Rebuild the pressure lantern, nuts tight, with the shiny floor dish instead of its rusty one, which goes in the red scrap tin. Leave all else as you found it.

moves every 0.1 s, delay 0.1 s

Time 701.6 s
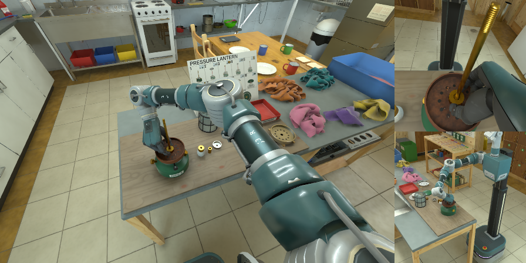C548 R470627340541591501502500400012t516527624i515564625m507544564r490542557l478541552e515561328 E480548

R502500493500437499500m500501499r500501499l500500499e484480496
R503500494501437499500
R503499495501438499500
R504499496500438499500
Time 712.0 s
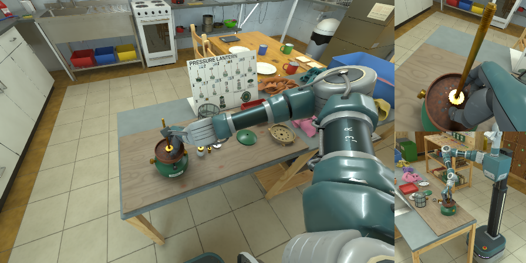C548 R471626341459591488472500596022t515521624i515572625m506544569r490541561l478540555e575550322 E480548

R499500493500551500500m500500502r500499503l501500504e453520519
R498500493500557500500m500500502l500500502e436520521
R496500493500560500500r500500502e424517518
R496500492500561499500r500501501e418500513
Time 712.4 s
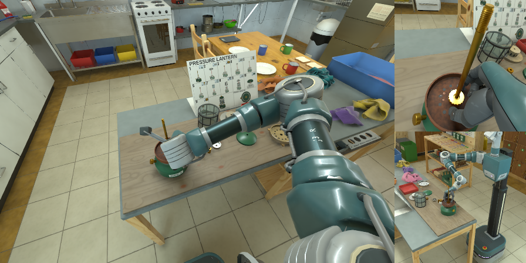C548 R471626341461590517543501590022t515521624i515573625m506544572r490539564l478539559e558558328 E480548

R495500493500561499500m500500502r500501501e416479506
R495499495500562499500r500501501
R495498496500563499500
R496500497499562499500
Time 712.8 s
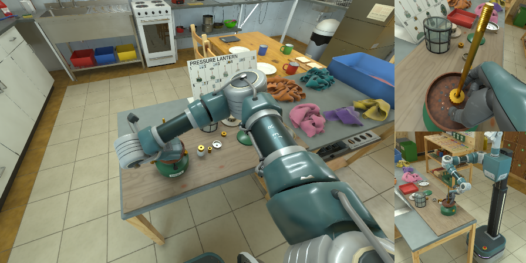C548 R471626340488591541597501526022t515521624i515573625m506544574r490540566l478539559e528557331 E480548

R495499499500561499500
R494498501500561500500
R495499502500561501500
R497500503500561501500e482484495
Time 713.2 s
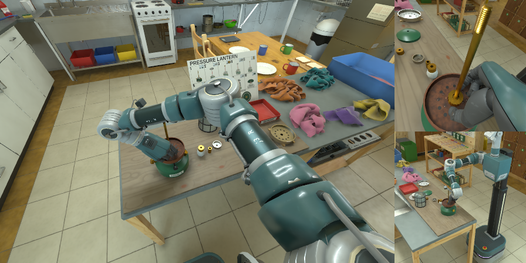C548 R470626339524591534582500442022t515521624i515573625m506544575r490540566l478539559e513559328 E480548

R498500504500561501500
R497498506501561501500
R501502505499561501500
R502500506500561501500
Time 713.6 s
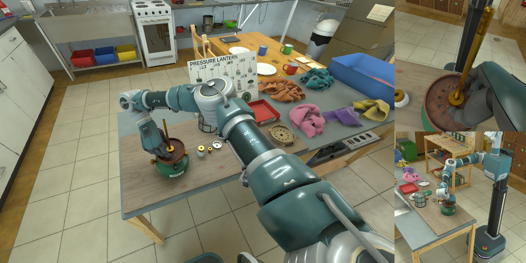C548 R470627340542591504508500400022t515521624i515573625m506544575r490540566l478539559e511559327 E480548

R503500506500561501500e551503510
R504500504500561501500e565503508
R504500503500561501500
R505499502500561501500
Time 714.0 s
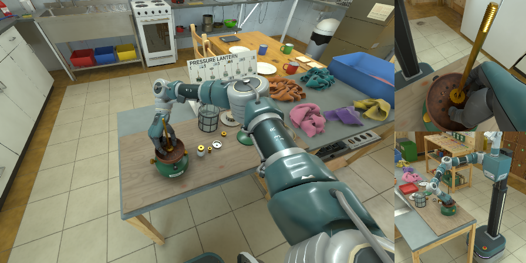C548 R470626341530590470429500429022t515521624i515573625m506544575r490540566l478539559e530560331 E480548

R504499500501558501500t500502500i500497500
R503499499501548501500t500508500i500495500
R502499498501535501500t500504500
R501500498500519501500t500503500i500495500
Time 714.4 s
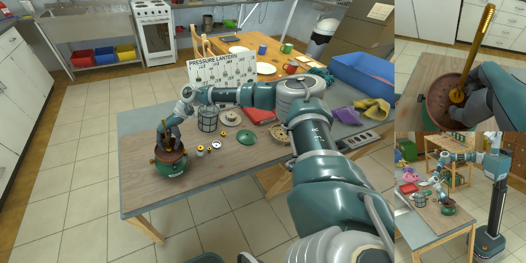C548 R470626342502590457400500496017t515525624i515569625m507544575r490540566l478539559e558558328 E480548

Rt500503500i500495500
R499500498
Ri500501500
Ri500496499m500500499
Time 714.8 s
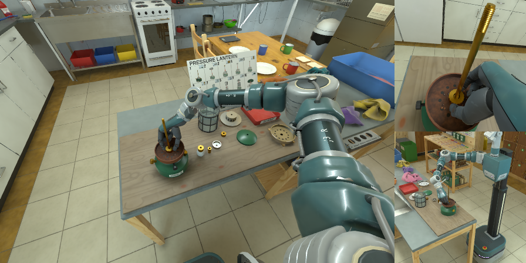C548 R470626342497590457400500507013t515527624i515567626m507544575r490540566l478539559e564557326 E480548

Rt501509498i502490497m500500497r500500498l501500498
R499500498501497500500t501514496i502483495r500500497
R499500498501486500500m500500497l501500497
R498500498500473499500t501514496m500500497r500500497
R496500498500457499500i503484495m500500497r500500497l501500498
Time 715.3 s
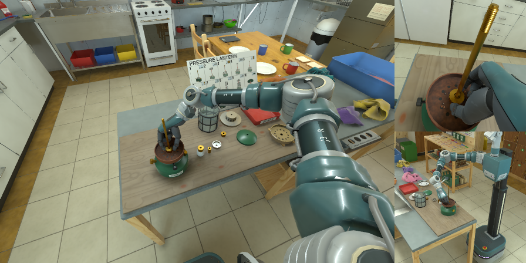C548 R470626342502591458400499494011t515529624i515565625m507544571r490540563l479539557e562557327 E480548

R496500497500446499500m500500497l500500498
R496500495500440499500m500500497r500500497l500500498
R497500494500438499500
R498499493500438499500m500500497r500501497l500501498
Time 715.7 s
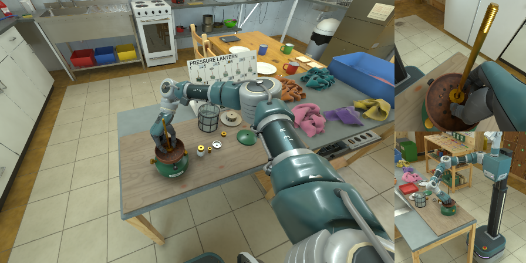C548 R470626341530591471432500427011t516529624i516565625m507544567r490540560l479540554e537561331 E480548

R499499492501438499500
R500499491501438499500m500500497r500501498l500501498e453491490
R501499491501439499500e465487492
R502499492500439499500e478485494
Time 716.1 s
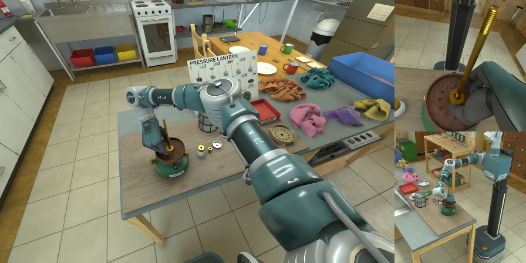C548 R470626340541591505512500401011t515528624i516564625m507544564r490541557l478541552e514560328 E480548

R503499493500439499500i502486496m500501499r500501499l500501499e489483497
R504499494500439499500e497479499
R505499495501439499500
R505499496501439500500t501516496r499502499
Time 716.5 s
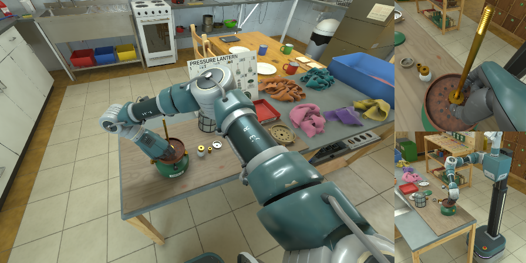C548 R470626339523591535584500445012t516527624i516564625m507545563r490542556l478542551e509552327 E480548

R505499498500439500500
R505499499500439499500
R504499500500440499500
R503499502500440500500
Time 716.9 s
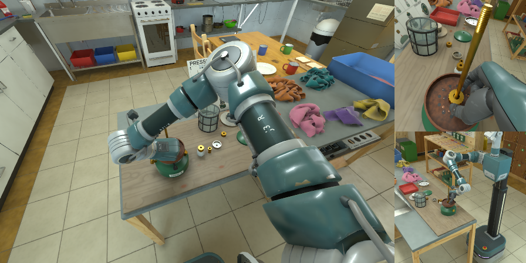C548 R471626340487590541596500529012t516528624i516564625m507545563r490543556l478542551e516542328 E480548

R503499503500439500500e559484503
R502499503500439500500e579502502
R501499504500440500500e595523496
R500500504500442500500e595530487
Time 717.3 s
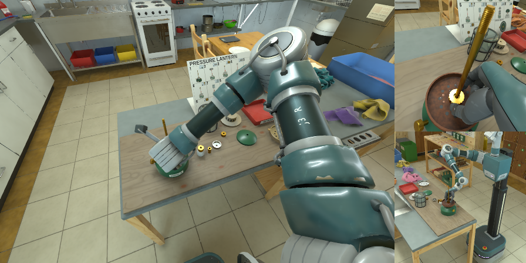C548 R471626340463591520550501587011t515529624i516565625m507545563r490543556l478542551e539536330 E480548

R499499505501446500500e580526481
R499497504501454500500e555517481
R498496503501463501500e536510485
R498496502501478501500e520506491
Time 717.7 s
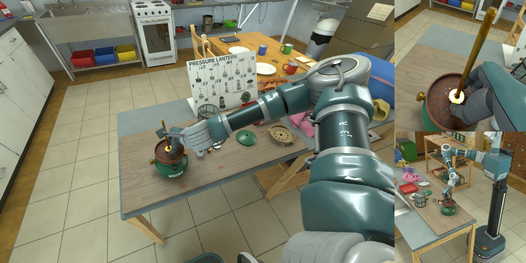C548 R470626341461591487470501595011t515529624i516565625m507545563r490543556l478542551e570545323 E480548

R499496501500491501500
hold
hold
R499500500
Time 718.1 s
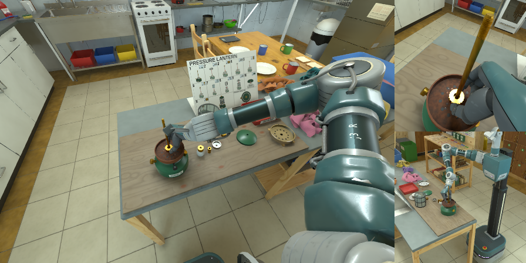C548 R471625341462591482457500590011t515529624i516565625m507545563r490543556l478542551e575546321 E480548

hold
R499500500
R498500500
hold
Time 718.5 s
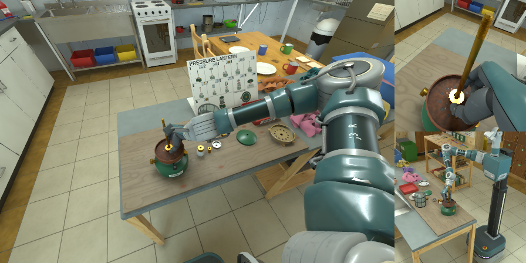C548 R470625341462591482457500590011t515528624i516565625m507545563r490543556l478542551e574546322 E480548

hold
R499487500e505499497
R499473500e510493494
R499458499e509481492
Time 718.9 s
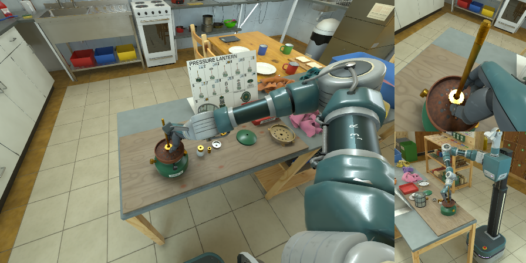C548 R470622342462591482457500590012t515528624i516564625m507545563r490543556l478542551e575546321 E480548

R500451498e508472490
R499446498e507470489
R499447498e507471488
R499447498e506473488
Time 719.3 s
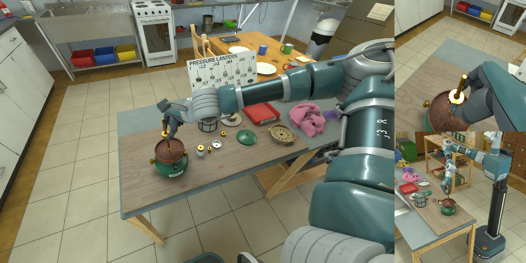C548 R470602342462591482457500590012t515528624i516564625m507545563r490543556l478542551e578536318 E480548

R500447498500500500500t503515496e506475487
R500447499e506478487
R501451499e506482488
R507467501500501500500
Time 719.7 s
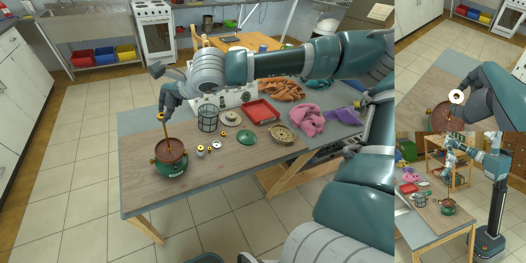C548 R471583342462591482458500591012t516528624i516564625m507545563r490543556l478542551e580526313 E480548

R516489503500503500500
R529517506500506500500
R539537508500508500500
R545550510500509500500
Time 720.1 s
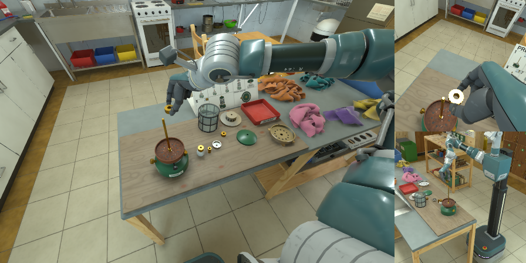C548 R479580344461591484463500593012t516528624i516564625m507545563r490543556l478542551e587526308 E480548

R546552510500509500500
R546553510500510500500
R546552510500510500500e529540475
R547553510500510499500
